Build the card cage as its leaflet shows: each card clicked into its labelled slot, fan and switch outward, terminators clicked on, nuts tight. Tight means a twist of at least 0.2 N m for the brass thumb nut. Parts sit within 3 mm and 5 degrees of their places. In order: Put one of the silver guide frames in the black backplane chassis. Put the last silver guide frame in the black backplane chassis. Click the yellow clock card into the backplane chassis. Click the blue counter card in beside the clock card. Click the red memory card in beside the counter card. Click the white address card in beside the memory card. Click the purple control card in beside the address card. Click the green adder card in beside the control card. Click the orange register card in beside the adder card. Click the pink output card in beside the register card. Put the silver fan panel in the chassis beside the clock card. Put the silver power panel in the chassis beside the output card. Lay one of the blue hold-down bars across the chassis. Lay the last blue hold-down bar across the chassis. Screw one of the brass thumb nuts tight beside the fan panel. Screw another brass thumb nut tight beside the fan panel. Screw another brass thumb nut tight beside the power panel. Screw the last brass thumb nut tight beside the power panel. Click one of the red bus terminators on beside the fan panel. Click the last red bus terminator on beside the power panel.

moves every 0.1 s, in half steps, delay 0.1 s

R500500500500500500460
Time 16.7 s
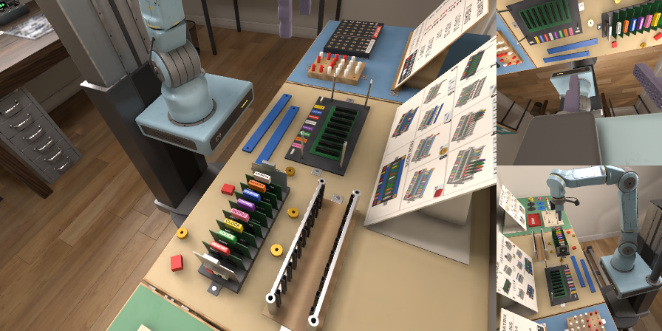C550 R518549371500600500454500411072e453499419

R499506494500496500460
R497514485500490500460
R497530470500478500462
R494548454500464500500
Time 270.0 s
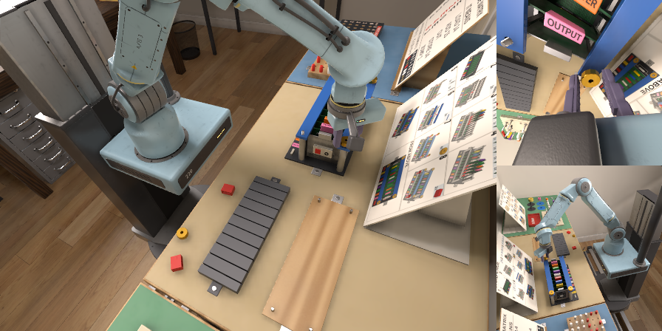C550 R539616358500600500596500529031e471520361

R506500491500416500500
R505500495500442500500
R503502497500472500500
hold
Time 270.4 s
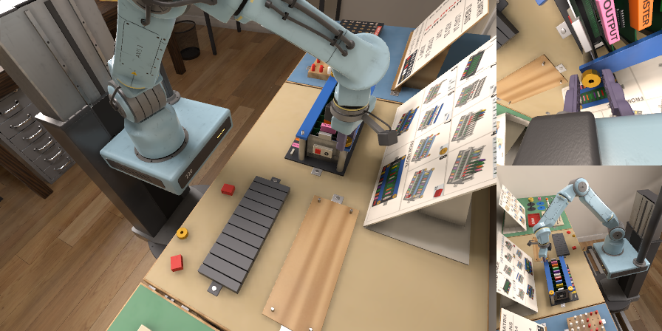C550 R540616356500600500567500574031e470523355

hold
R501500502500500500469
R503500505500504500500
R501500506500528500500
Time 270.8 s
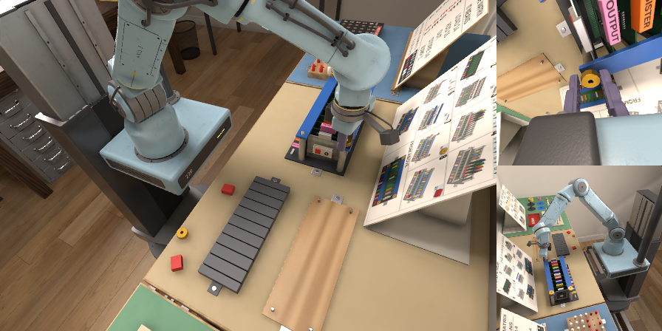C550 R540616356500600500566500575026e470524355

R495500505500556500500
R494500507500582500500
R496500509500600500500
R498500510500608500500
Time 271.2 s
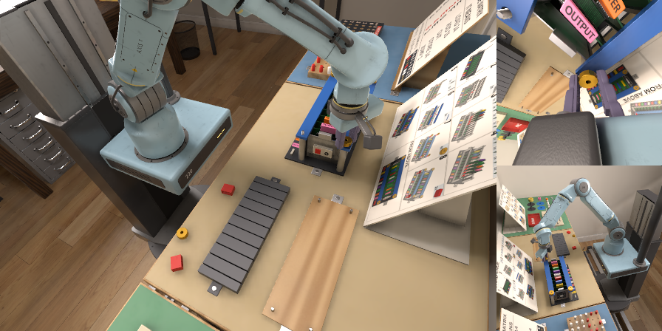C550 R540616358500600500593500537024e471522359

R500498510500606500500
R502498511500608500500
R504498511500612500500
R506498510500612500500
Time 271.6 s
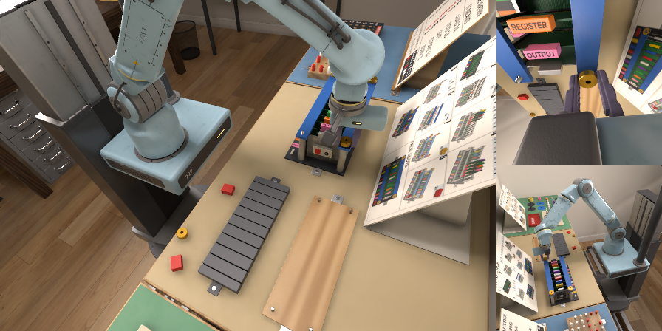C550 R540616360500600500586500448024e474519369

R508498508500612500500
R509498504500614500500
R512498503500612500500
R512498501500612500500
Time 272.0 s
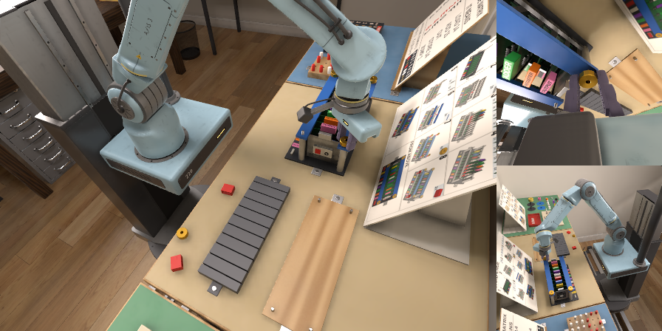C550 R542616362500600500527500404024e476519374

R511498498500612498500
R512498494500616498500
R510498492500616500500
R509498490500616500500
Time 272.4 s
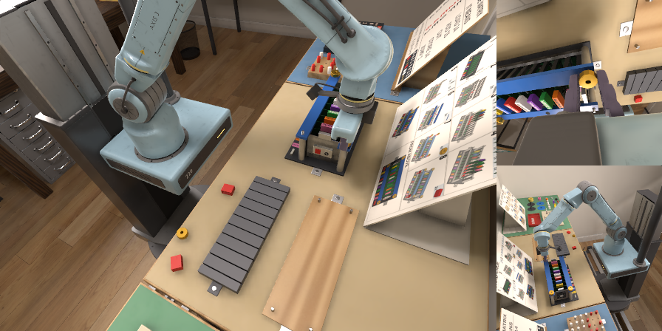C550 R545616361500600500436500423024e481520383

R507498489500618500500
R505498487500616500500
R501496486500616500500
R499496485500618498500
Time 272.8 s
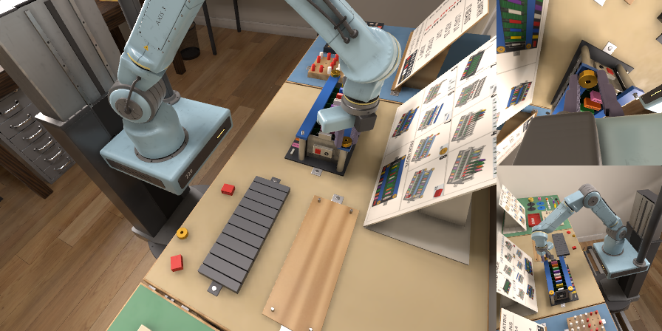C550 R546617359500600500400500503024e484522390

R497496487500618498500
R494496488499618498500
R492496490498614500500
R490496491500616500500
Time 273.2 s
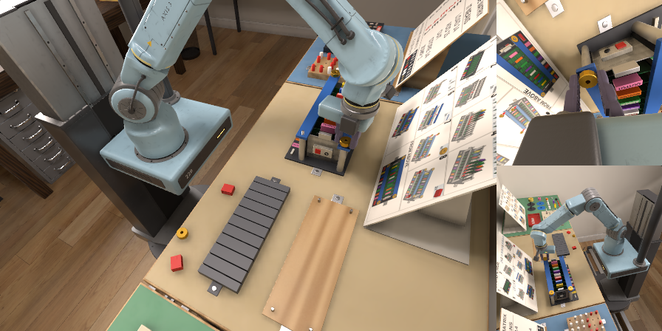C550 R545617357500600500439500579024e487524398

R487496493500618498500
R488496497499618498500
R488494499499618498500
R487494501499610498500
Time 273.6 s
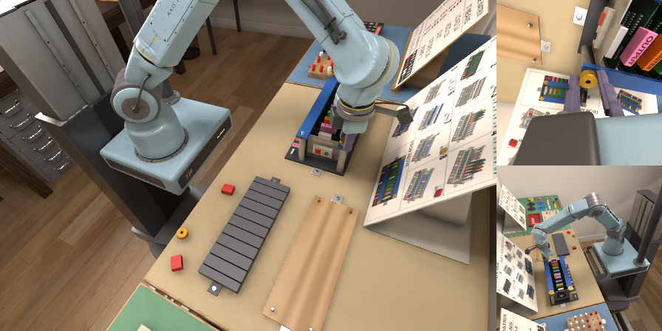C550 R542617356500600500513500599024e490526404

R491494502498588500500
R493494503500560500500
R498494501500530500500
hold
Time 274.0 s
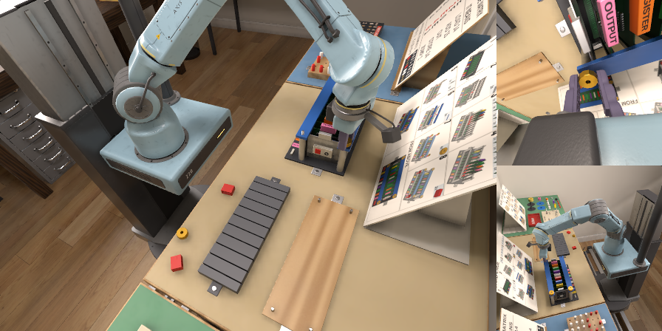C550 R541617357500600500565500576024e492530413

hold
R497494497500498500510
R497494495500494500507
R499496494500472500500
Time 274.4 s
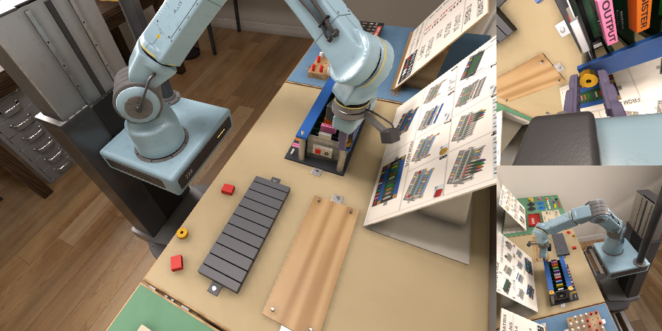C550 R541616357500600500566500575029e493530413

R505502497500444500500
R509502496500416502500
R513502497500392502500
R516502500500386502500
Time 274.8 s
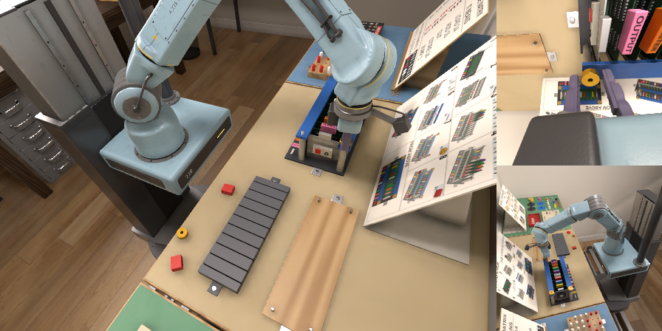C550 R542616356500600500522500598031e491527408

R516500502500382500500
R513500505501382502500
R512500509501382502500
R510500511500386500500
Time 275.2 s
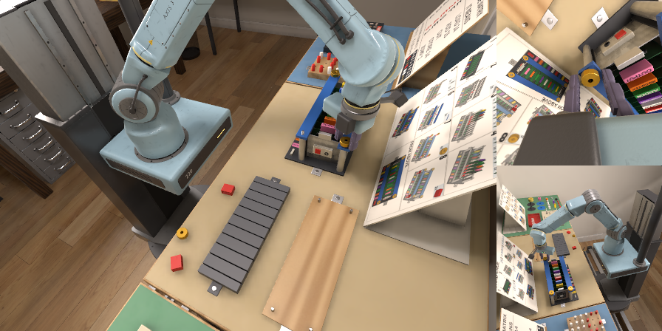C550 R545616356500600500438500578031e488524398

R507500512500382500500
R503500515500384502500
R502500517500384502500
R498500516500382500500
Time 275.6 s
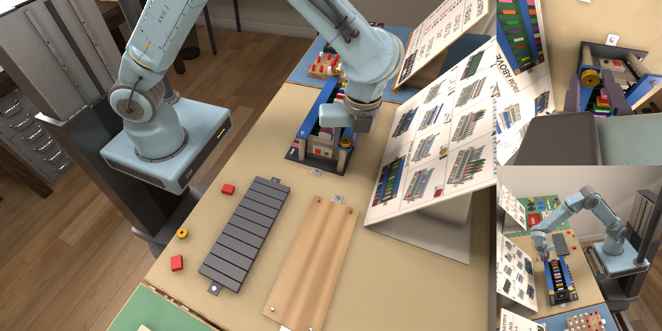C550 R546616359500600500400500500031e485522391

R495500513500384500500
R491500512500384502500
R489500510500384502500
R486500507500384500500
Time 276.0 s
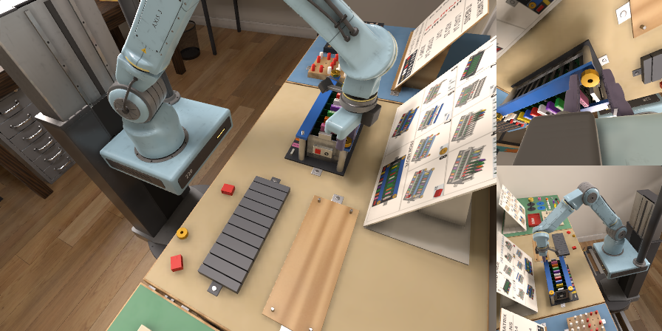C550 R545616362500600500437500422031e481520384

R485500505500386500500
R485500503500384500500
R486500499500386500500
R487500495500390500500
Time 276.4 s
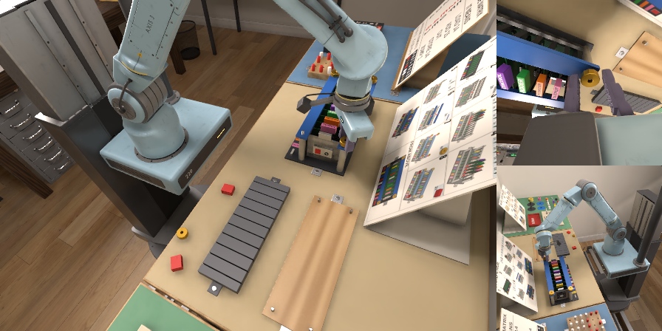C550 R542616363500600500520500402031e477519377

R488500491500390500500
R488502489500388500500
R491500488500390500500
R495500486500390500500
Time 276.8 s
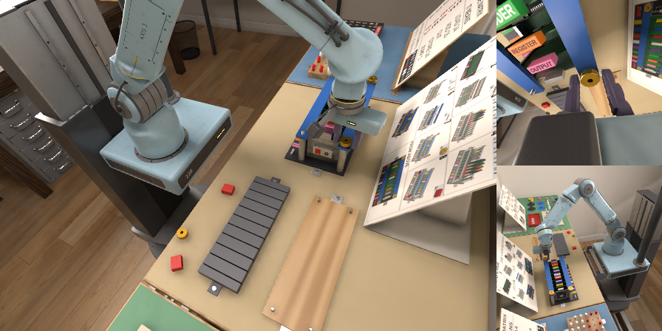C550 R539616361500600500586500449031e473519369

R497500487500392500500
R501500486500392500500
R503500486500396500500
R505502487500400500500
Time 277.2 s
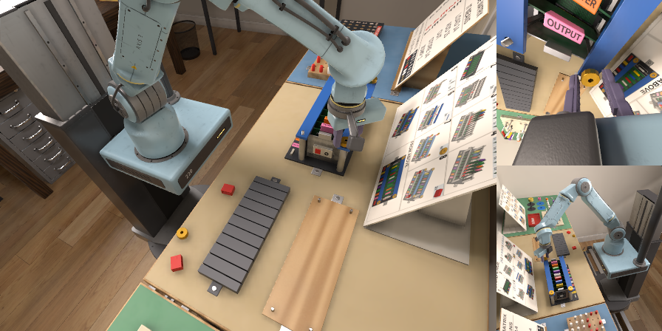C550 R539616357500600500593500538031e471521359

R506500491500416500500
R505500495500440500500
R503500497500470500500
hold
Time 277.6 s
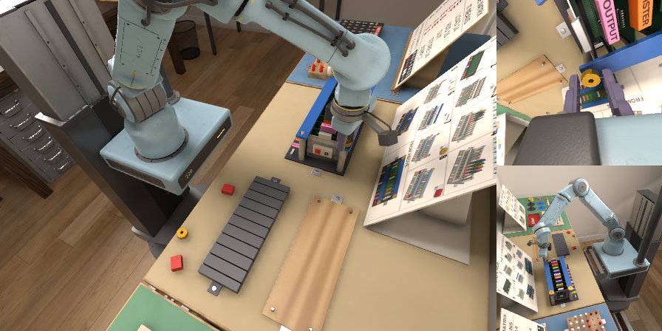C550 R540616356500600500567500575031e470523355

hold
R501500502500500500469
R503500505500504500500
R501500506500526500500
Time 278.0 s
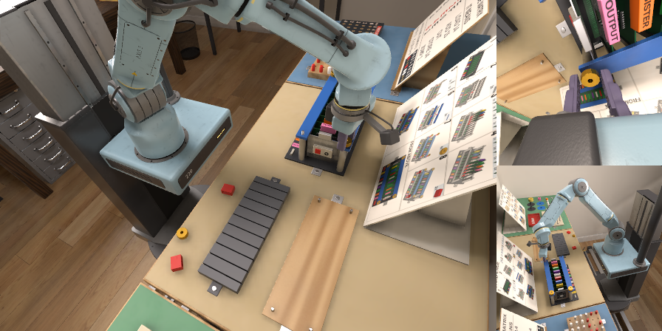C550 R540616356500600500566500575026e470524355

R495500503500552500500
R494500507500578500500
R496500509500596500500
R498500510500604500500
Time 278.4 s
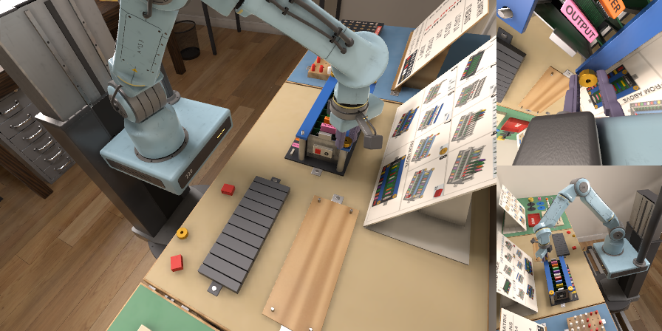C550 R540616358500600500592500538024e471522358

R500500510500606500500
R502500511500608500500
R504500511500612500500
R506500510500610500500
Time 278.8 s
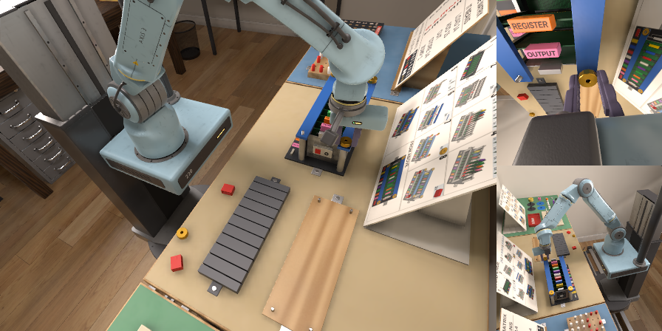C550 R540616360500600500586500450024e474519368

R508500508500612500500
R509500506500612500500
R511500505500612500500
R512500501500610500500
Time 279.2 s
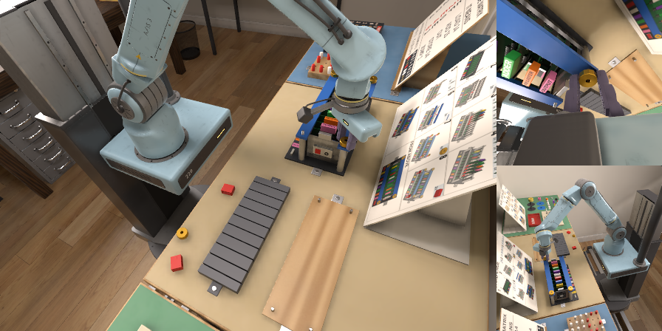C550 R542616362500600500519500402024e477519376

R513500499500610500500
R511500496500610500500
R512500494500612498500
R510500492500612498500
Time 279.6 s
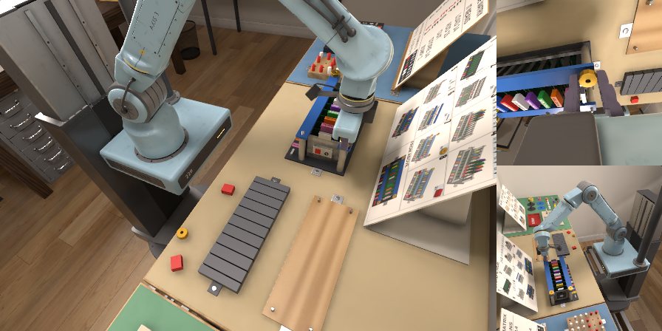C550 R544616362500600500449500414024e480519381

R509498490500612500500
R505498489500610500500
R503498488500610498500
R501498488500610498500
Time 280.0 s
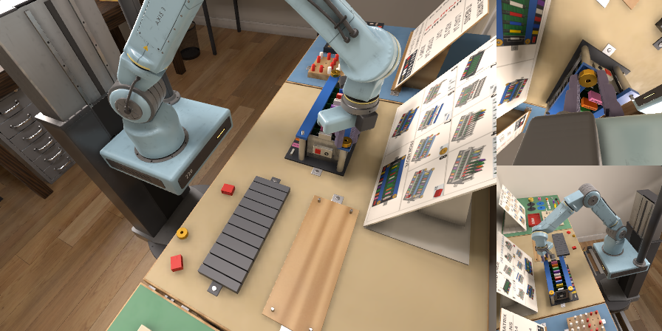C550 R546616360500600500402500482024e483521388

R499498487500612498500
R496498489499608498500
R494498490499610498500
R492498492500612498500
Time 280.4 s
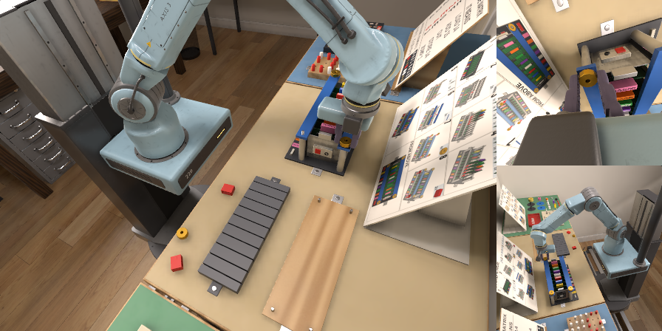C550 R545616357500600500422500563024e486523395

R489498493500608498500
R489496495499610498500
R488496497498612500500
R490496500498604500500
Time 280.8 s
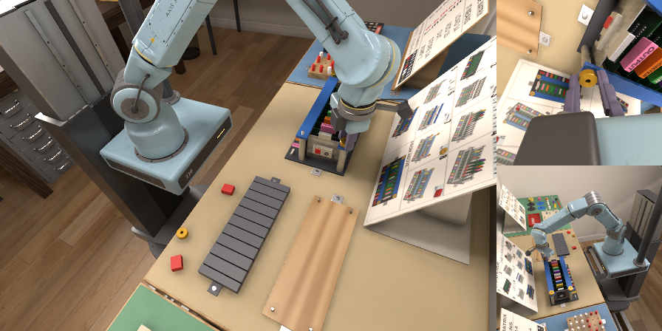C550 R543617356500600500495500600024e489525402

R491496502499592498500
R491496504499590498500
R493496504499590498500
R493496504500582500500
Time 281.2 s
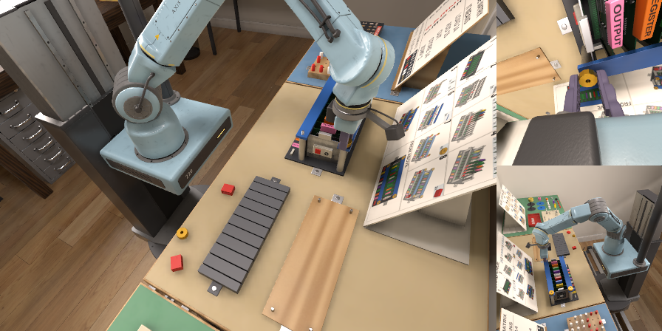C550 R541617357500600500569500573024e493530414

R495496505500572500500e523540553
R495494505498560500500e529554560
R497494503498546500500e528554554
R498494501500528500500
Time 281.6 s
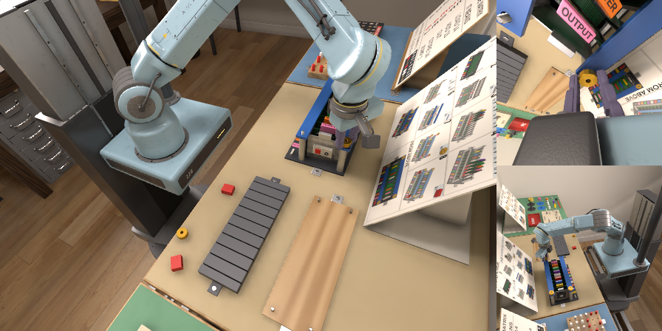C550 R540617358500600500593500536024e498540424

R500494502500514500500
hold
R500496500
R500496500500502500510
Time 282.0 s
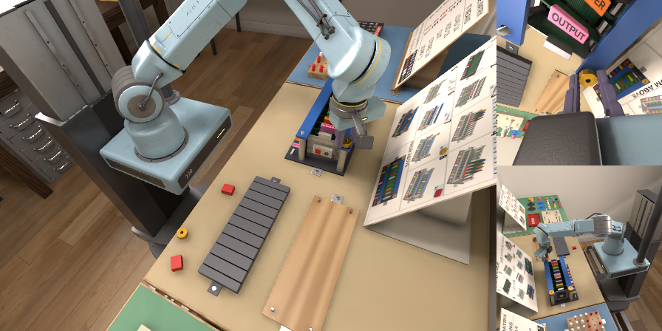C550 R540617359500600500595500532024e499542426

hold
hold
hold
R500500500e501506504
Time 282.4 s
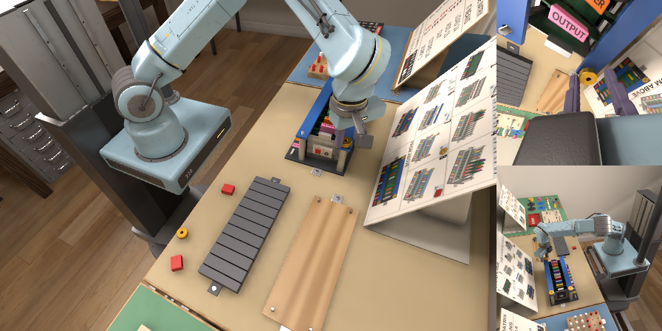C550 R540616358500600500595500531034e499542426

R498492500e501506506
R494484499e496500507
R484474496500490500500e492492506
R476470490500478500500e484478498
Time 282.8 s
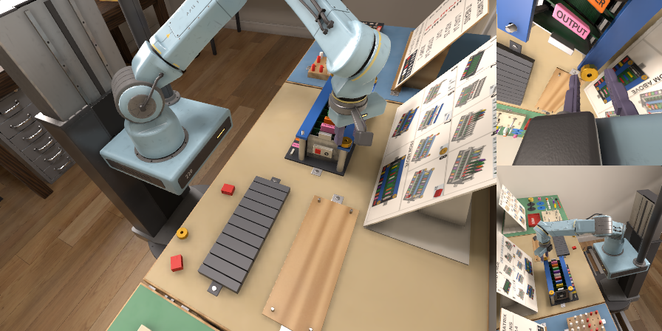C550 R539614358500600500595500532034e499542426

R455476481500458500500
R433490470500438500500
R415498461500422502500
R405500457500410502500
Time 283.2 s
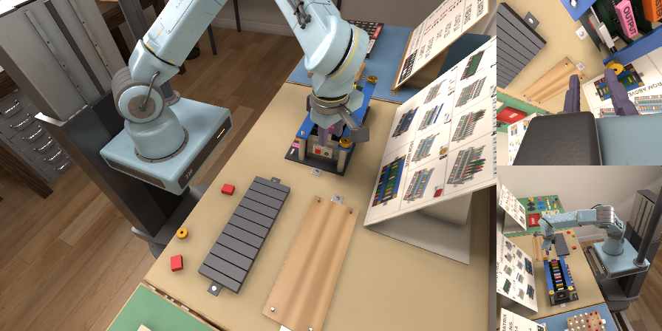C550 R525610352501600500571500571034e490529421

R399500456501404502500
R399500458501406502500
R401500458500406502500
R403500457500406502500
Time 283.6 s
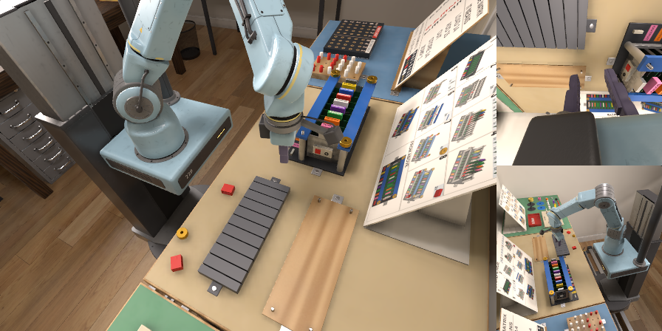C550 R502610343501600500505500600034e474514405

R401500456501406502500
R399500456501406502500
R401500456500408502500
R409500460500412502500
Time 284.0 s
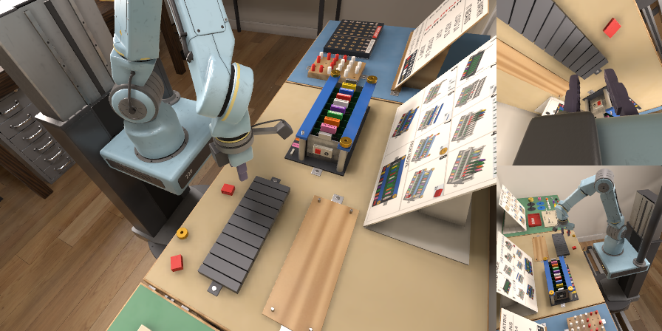C550 R483610334501600500446500584034e461507393

R415500461501416502500
R416500462501420502500
R418504464500422502500
R427510469500432502500
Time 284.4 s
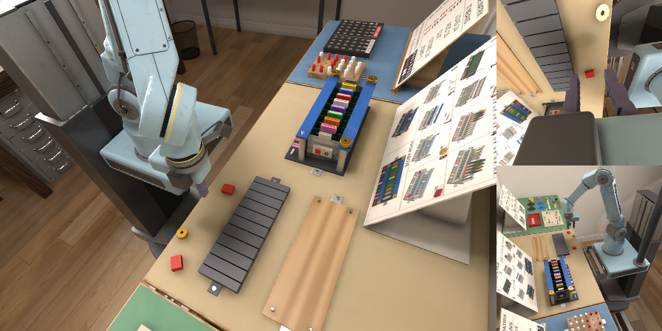C550 R462610325500600501404500528034e446503382

R438526473500442502500
R459550482500462500500
R479568491500480500500
R493578496500492502500
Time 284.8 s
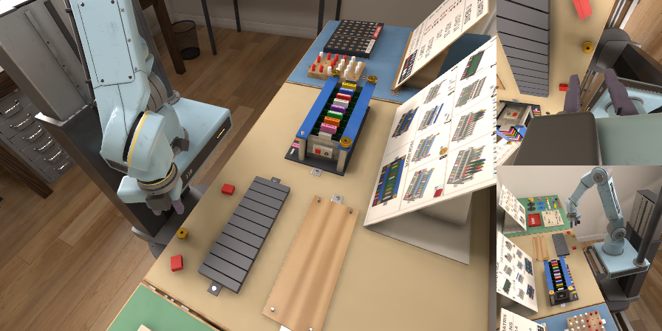C550 R452620321500600501400500498034e448505372

R496572499
R500554500
R500534500
hold
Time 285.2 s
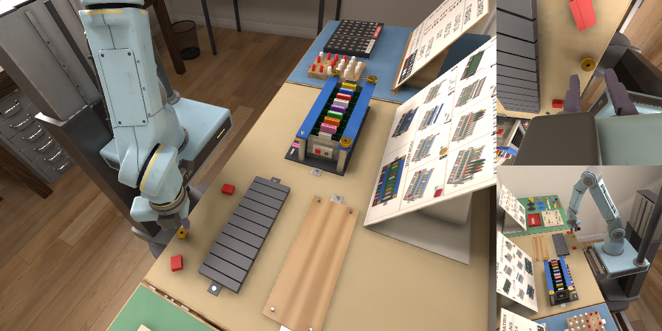C550 R452632321500600500400500497034e453511362

R500502500
hold
R500500500
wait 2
R500508500500500498500
R501518502
